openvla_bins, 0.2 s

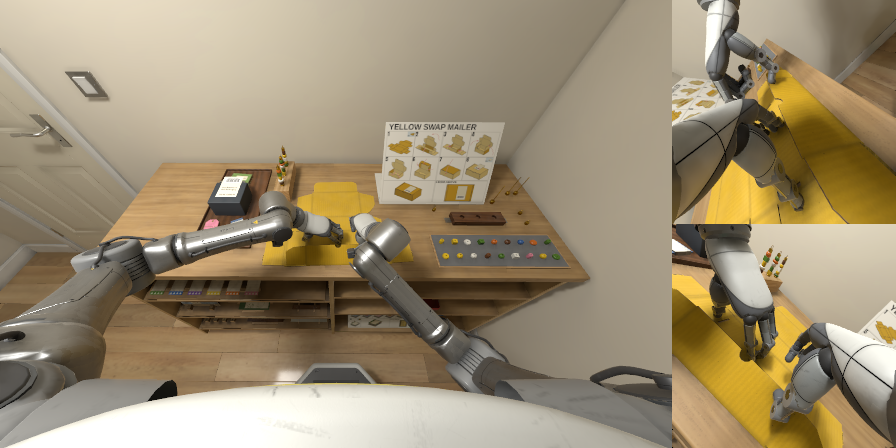R 68 51 736, -3 51 86, -27 -83 48, 30, tips 14 20 124, 16 86 127, 7 47 81, -11 43 71. L -51 57 783, 4 43 90, -100 2 3, 104, tips 9 10 133, 24 -113 135, 6 -113 135, -11 -113 131. Base. Head 0 52. Camera 667, 0 -62 -79

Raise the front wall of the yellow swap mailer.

134 121 113 128 111 106 66 128 128 128 128 128 128 128 128 128 128 128 128 128 128 128 128 128 128 227 128 128 128 128 128 128 128 128 128 128 128 128 128 128 128 128 128
